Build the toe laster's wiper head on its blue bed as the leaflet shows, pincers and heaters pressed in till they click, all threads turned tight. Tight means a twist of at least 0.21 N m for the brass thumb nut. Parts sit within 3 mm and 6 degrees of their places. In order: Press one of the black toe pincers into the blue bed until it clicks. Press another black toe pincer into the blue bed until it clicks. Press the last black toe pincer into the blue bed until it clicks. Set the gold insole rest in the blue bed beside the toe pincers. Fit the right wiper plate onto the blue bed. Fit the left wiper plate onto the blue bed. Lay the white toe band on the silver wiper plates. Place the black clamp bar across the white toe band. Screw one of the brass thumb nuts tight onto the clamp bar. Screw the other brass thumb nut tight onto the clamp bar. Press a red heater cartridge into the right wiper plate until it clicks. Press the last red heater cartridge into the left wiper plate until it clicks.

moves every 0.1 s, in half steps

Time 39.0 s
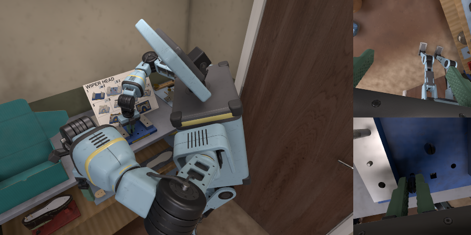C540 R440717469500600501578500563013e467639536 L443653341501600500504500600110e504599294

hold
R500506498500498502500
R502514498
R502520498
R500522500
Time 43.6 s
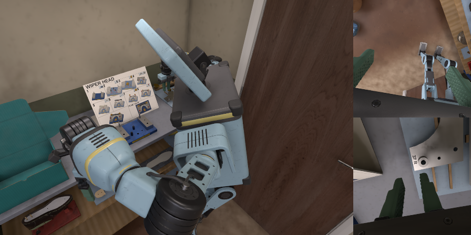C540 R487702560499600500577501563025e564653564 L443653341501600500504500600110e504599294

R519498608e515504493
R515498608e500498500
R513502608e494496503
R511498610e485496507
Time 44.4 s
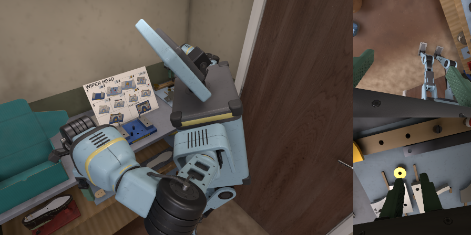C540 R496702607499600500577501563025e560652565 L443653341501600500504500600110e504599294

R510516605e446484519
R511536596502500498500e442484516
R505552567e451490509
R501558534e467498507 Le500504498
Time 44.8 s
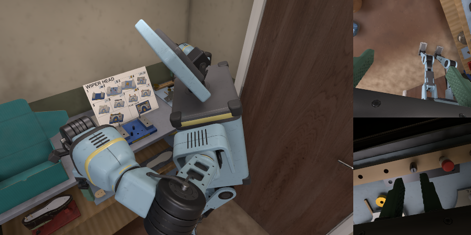C540 R498711627500600499578501563025e549649569 L443653342501600500504500600110e504599294

R499538512
R498512504
hold
hold
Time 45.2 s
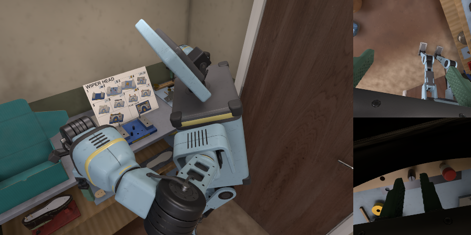C540 R498714628500600500577500563025e547649569 L443653341501600500504500600110e503599294

R498516500
R498532500
R498536500
R500532500
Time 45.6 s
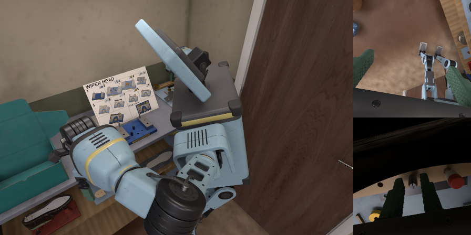C540 R498720628500600500578500563025e545649569 L443653341501600500504500600110e503599294

R502520500
hold
hold
R500500500500502500475
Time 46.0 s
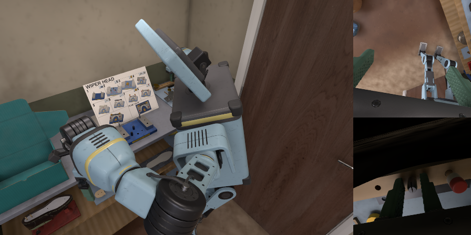C540 R498722628500600500578500563025e545649569 L443653341501600500504500600110e503599294

hold
hold
hold
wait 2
R498486500
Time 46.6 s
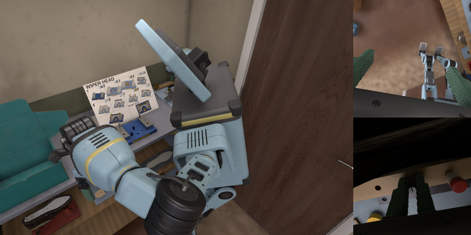C540 R498722628500600500578500562013e545649569 L443653341501600500504500600110e503599294

R498468500
R500446498
R499430494
R494418477
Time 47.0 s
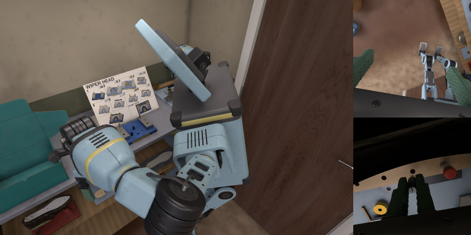C540 R498713628499600500578500562013e548648569 L443653341501600500504500600110e503599294

R490416459e533508493
R489434433500500500500
R485460412
R484482400
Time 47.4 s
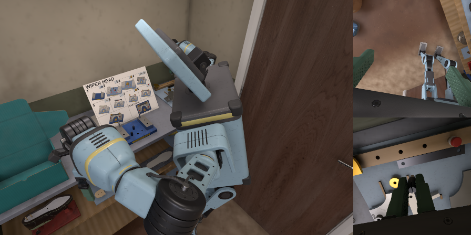C540 R495697614499600501578500562013e556650567 L443653341501600500504500600110e503599294

R482496396e533512489
R480500396e529514489
R480502394e519512492
R482504394e515508493
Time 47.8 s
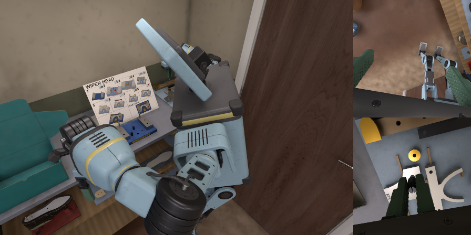C540 R491696592499600502578499562013e563652564 L443653341501600500504500600110e504599294

R480504394e506506497
R478500393e500500500
R476502393e487500505
R474502395e479498508
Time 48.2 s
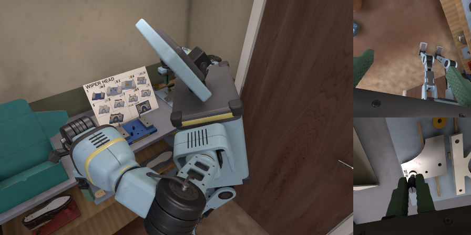C540 R488696572500600502578499562013e563653564 L443653341501600500504500600110e503599294

R472502395e469492511
R472504395e460488514
R472500397e450486515
R468500398e438480516
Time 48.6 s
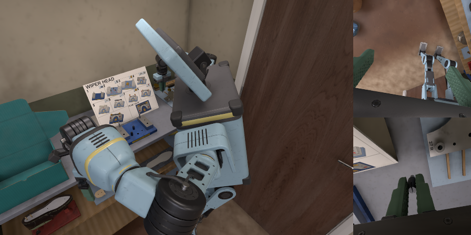C540 R481696547499600502578499562013e554650567 L443653341501600500504500600110e503599294

R466502400e424476517
R464500400
R464502400
R461500402
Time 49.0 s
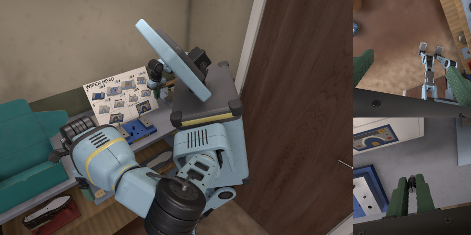C540 R473696526500600501578500562013e535644570 L443653341501600500504500600110e503599294

R461500404498498500500
R459500404
R457500401e380464472
R457500403e382462458
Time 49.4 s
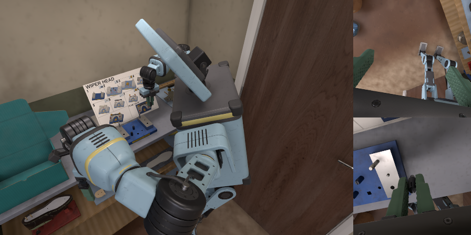C540 R464696505500600501578500563013e509637566 L443653342501600500504500600110e503599294

R459502404e387466449
R461512406
R464528414
R472556437
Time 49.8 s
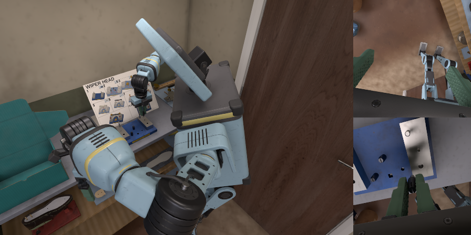C540 R455699485500600501578499563013e485632554 L443653341501600500504500600110e503598294

R483582464
R495584487e476534484
R500570498
R500540502
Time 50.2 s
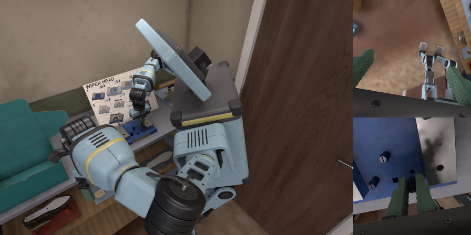C540 R453716480500600500578500563013e478639549 L443653342501600500504500600110e503599294

hold
hold
R502500500
R500502500
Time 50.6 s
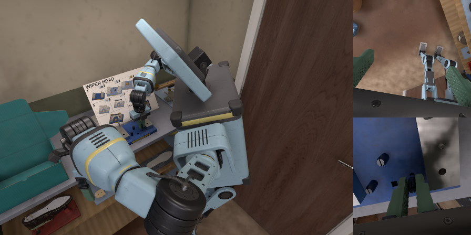C540 R453717480500600500578500563013e478640549 L443653341501600500504500600110e504599294

R500508500
R500514500
R500518500
R500520500
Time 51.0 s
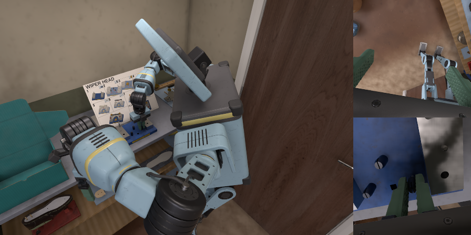C540 R453720480500600500578500563013e478641548 L443653341501600500504500600110e503599294

R502520500
R500518500
R500516500
R500518500
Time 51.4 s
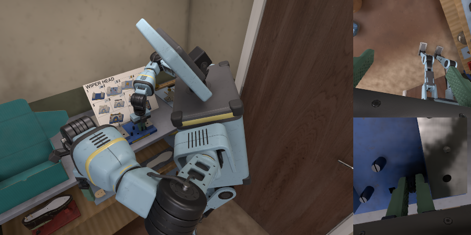C540 R453722480499600500578500563013e477643548 L443653341501600500504500600110e504599294

R500514500
R500508500
R500500500
R500494500
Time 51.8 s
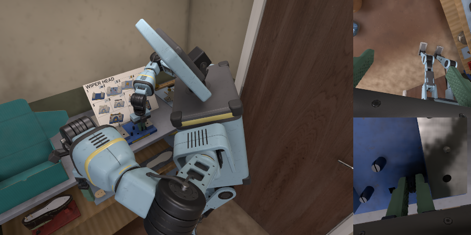C540 R453722480499600500578500563013e477643548 L443653341501600500504500600110e503599294

R500492500
hold
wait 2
R500496500
R500498500500500500510
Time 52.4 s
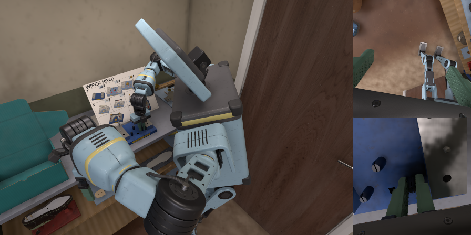C540 R453722480499600500578500563013e478643548 L443653341501600500504500600110e504599294

R500498500500500500507
hold
R502502500
hold
hold
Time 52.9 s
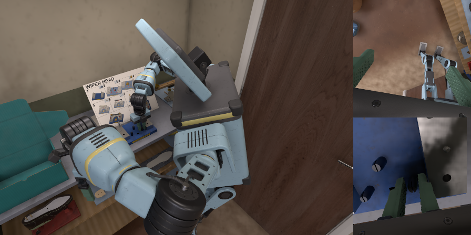C540 R453722480499600500578500563020e478643548 L443653341501600500504500600110e503599294

hold
R500470500e502480502
R502440502500500500525e509464509
R506418517e528458521
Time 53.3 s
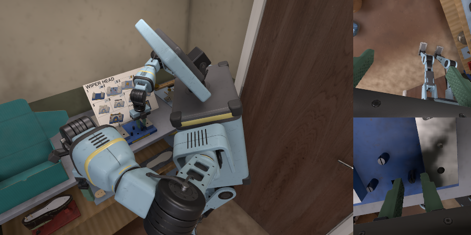C540 R454714480499600500577500563034e478639549 L443653341501600500504500600110e503599294

R514414538
R526430563
R536456584
R541474594
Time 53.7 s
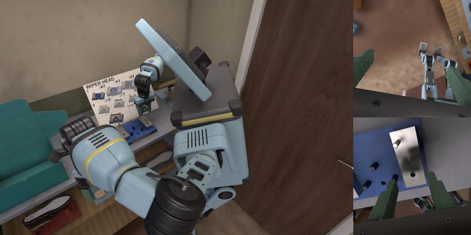C540 R460700495499600500578501563045e494634560 L443653341501600500504500600110e503599294

R543484599
R543488599
R543488599
R541488598
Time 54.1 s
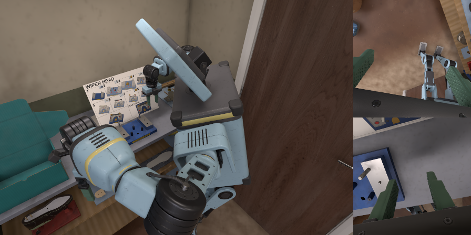C540 R469697516499600500578501563045e522640569 L443653341501600500504500600110e504599294

R541490598
R543490599e609536497
R543490599e600538488
R538490600e588534487
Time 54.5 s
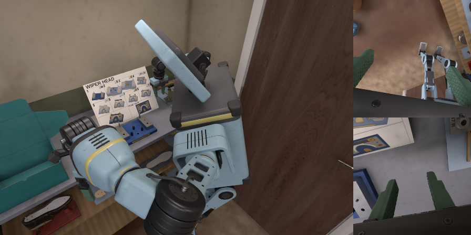C540 R478696535499600500577501563045e546648569 L443653341501600500504500600110e503600294

R534488602e572526485
R528494603e556522483
R522498607e537516488
R509502607e517510494
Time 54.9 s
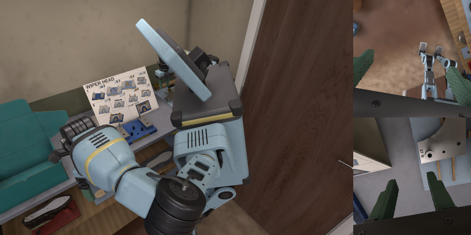C540 R484694560499600499578501563045e559653565 L443653341501600500504500600110e503599294

R496504606
R480512605
R464516601
R449522593
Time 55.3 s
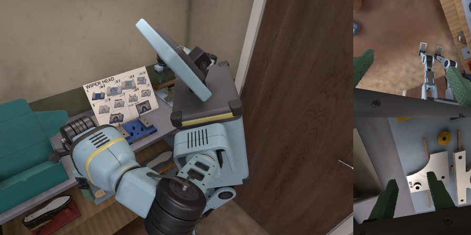C540 R480697582499600499578501563045e556651567 L443653341501600500504500600110e504599294

R441530587
R440544578
R447560567
R465568545
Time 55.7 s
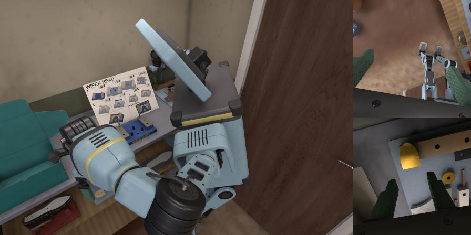C540 R469707598500600499578501563045e541646570 L443653341501600500504500600110e504599294

R482566522
R491542507
hold
R498502500
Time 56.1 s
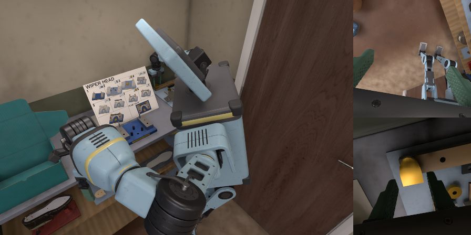C540 R467714599499600500578501563045e537645570 L443653341501600500504500600110e504599294

hold
hold
hold
R498512500
R498524500500502498500
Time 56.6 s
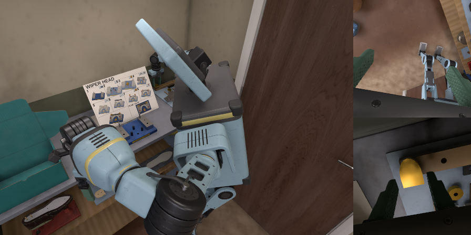C540 R467716599499600500578500563045e537645570 L443653341501600500504500600110e504599294

R500530502
R500528502
R500516500
hold
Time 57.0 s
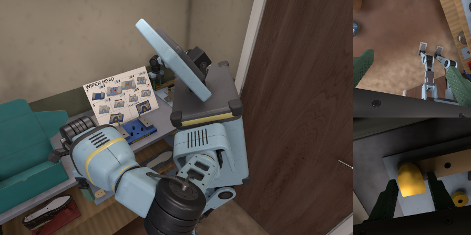C540 R467721600500600500578500562045e535645570 L443653341501600500504500600110e503599294

hold
R500500500502500500460
R500500500502500500460
R500500500500500500461
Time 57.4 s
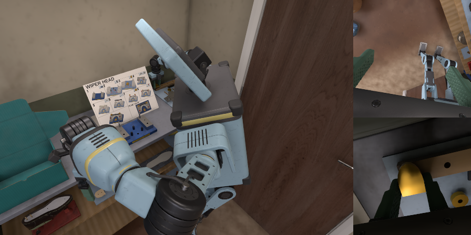C540 R467721600500600501578499562033e535645570 L443653341501600500504500600110e504599294

hold
hold
hold
R500486500
R500470500
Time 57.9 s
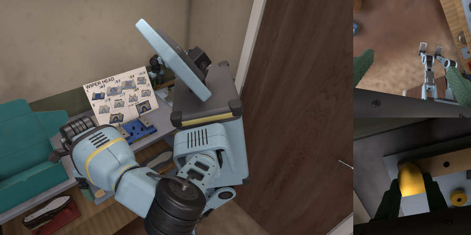C540 R467719600500600501578499562033e535645570 L443653341501600500504500600110e503599294

R498452500
R500440498e514504497
R507424489e524508496
R514414475e530510497
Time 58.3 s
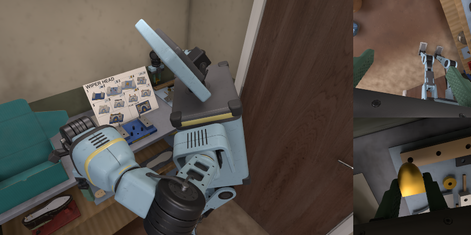C540 R468704598500600501578500562033e539646570 L443653342501600500504500600110e503599294

R529422453
R543444432
R550470419
R549488412498500500500
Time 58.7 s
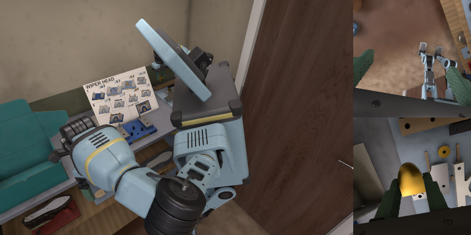C540 R477694583500600502578499562033e550649568 L443653341501600500504500600110e503599294

R541498406e550526483
R534500399
R520502395
R508500394
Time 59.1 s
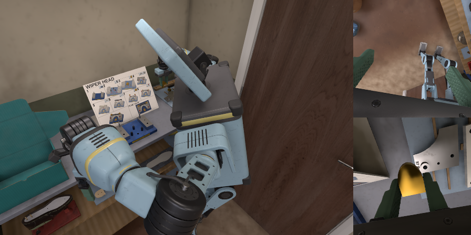C540 R483694562500600502578499562033e559653566 L443653341501600500504500600110e503599294

R494500395e481496504
R484502394498498500500e463492510
R476502395e444482515
R470500399
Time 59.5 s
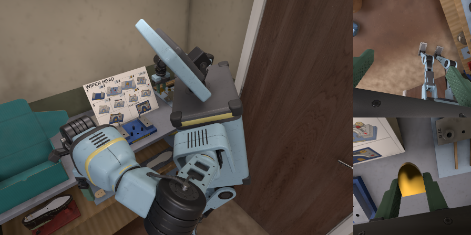C540 R479694540500600501578499563033e551651568 L443653341501600500504500600110e504599294

R464502400
R461502402
R459500402
R459500402
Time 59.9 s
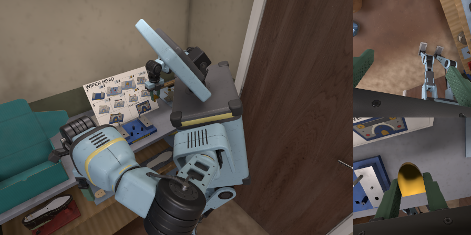C540 R472694521500600501578499563033e530642570 L443653341501600500504500600110e503599294

R459502402e379454482
R459502402
R459500402
R459500402
